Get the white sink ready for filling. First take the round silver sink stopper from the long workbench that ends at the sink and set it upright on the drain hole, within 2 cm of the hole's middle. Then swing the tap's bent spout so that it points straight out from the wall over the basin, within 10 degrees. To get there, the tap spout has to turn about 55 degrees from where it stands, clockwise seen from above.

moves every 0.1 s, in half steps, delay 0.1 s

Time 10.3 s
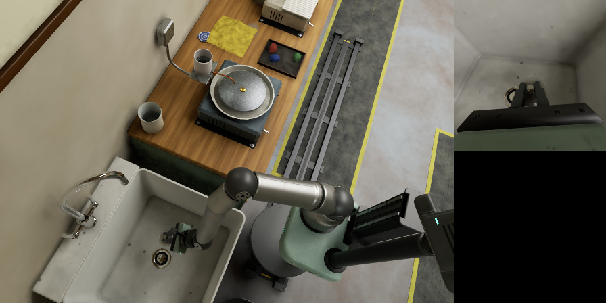C567 R467854291430571512517500599019e534731315

hold
hold
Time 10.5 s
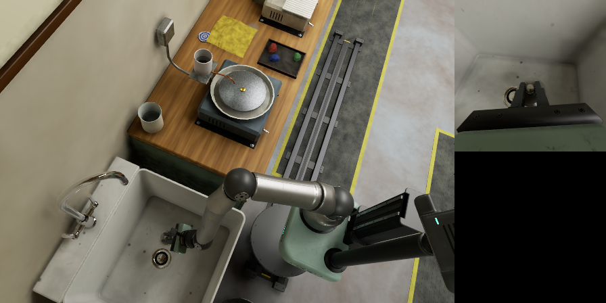C567 R467855291430571512517500599019e534732315

hold
R498506493
R495516485
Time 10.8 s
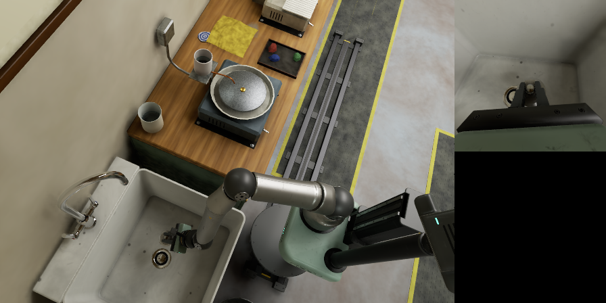C567 R467855291430571512517500599019e534732316

R489534474
R484550464
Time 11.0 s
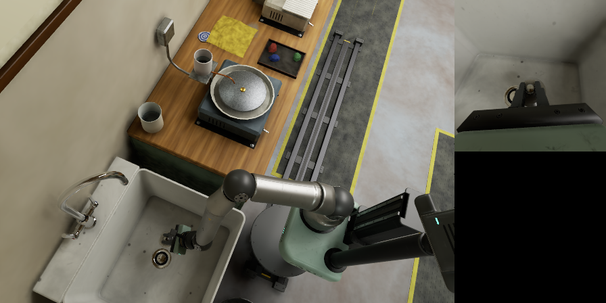C567 R467857289430571512517500599019e533734314

R480564451e482570465
R478572446e484580459
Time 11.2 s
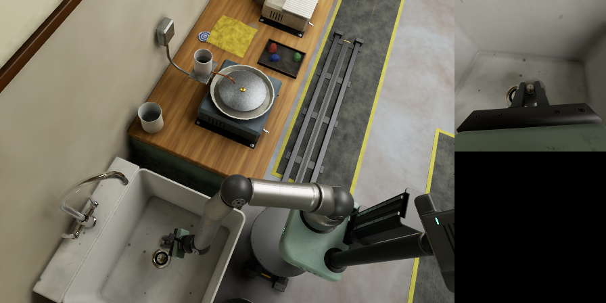C567 R465862285430571512517500599019e531740311

R482572448e488580459
R485568456e493574463
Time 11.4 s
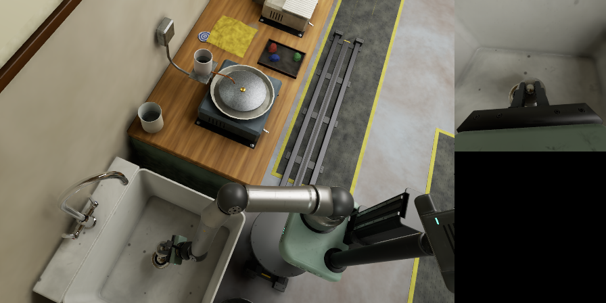C567 R463870280431571512517500599019e529749307

R489558472e496564473
R495550485e498552482
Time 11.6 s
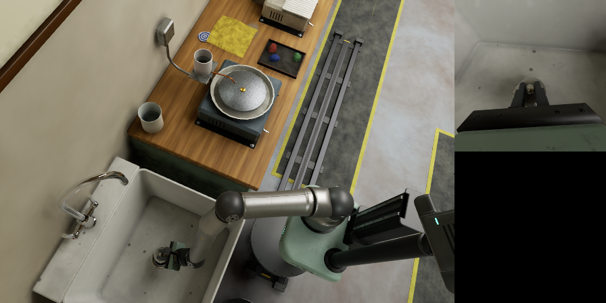C567 R461878275430571512517500599019e528757302

R498538493e499540491
R500528500
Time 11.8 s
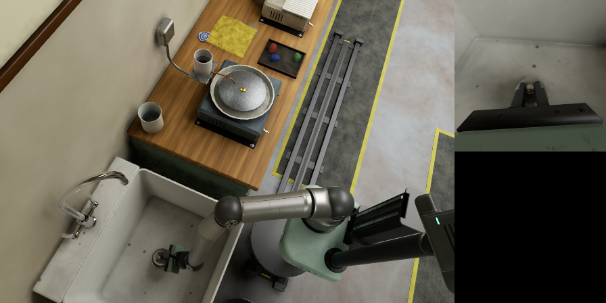C567 R460883273430571512517500599019e528763300

R499518502
R500514500
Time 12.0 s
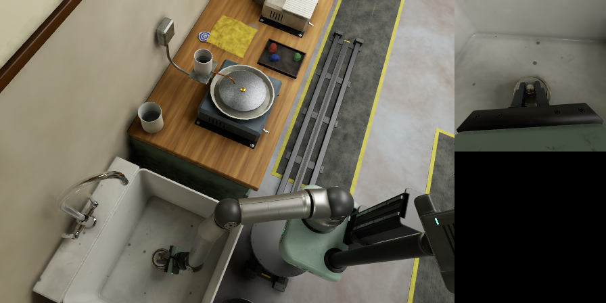C567 R460887273430571512517500599019e528766300

R501510498
R500504500502500501533
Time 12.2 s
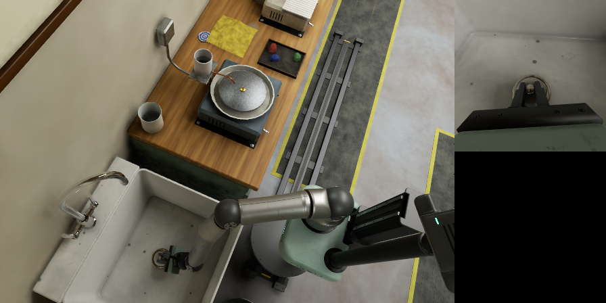C567 R460888273430571512517500599019e528767300

R500500500
R500500500500500500500
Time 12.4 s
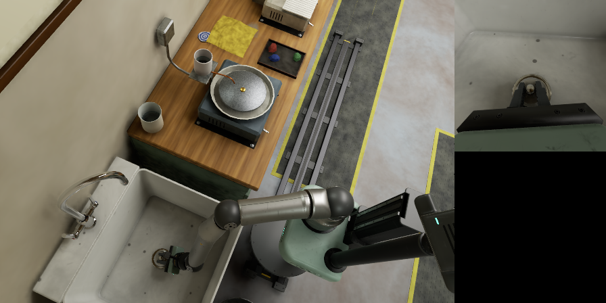C567 R460889273430571512517500599037e528768299

hold
hold
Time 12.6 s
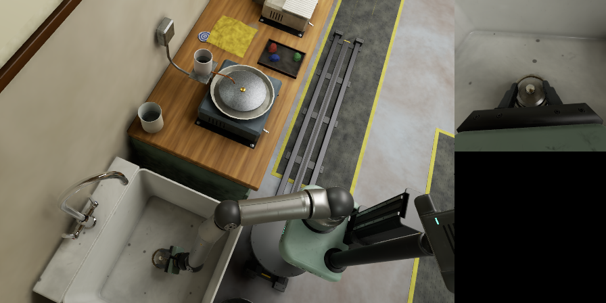C567 R460889273430571512517500599052e528768299

hold
R500488500
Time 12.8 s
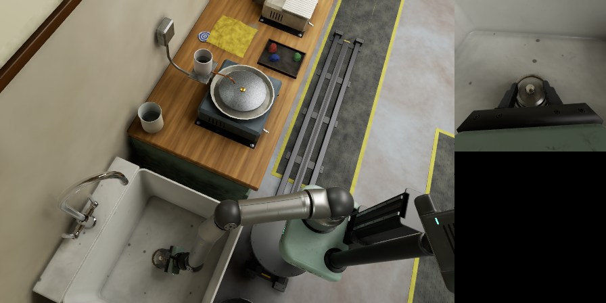C567 R460889273430571512517500599052e528768299

R502472501
R503450503
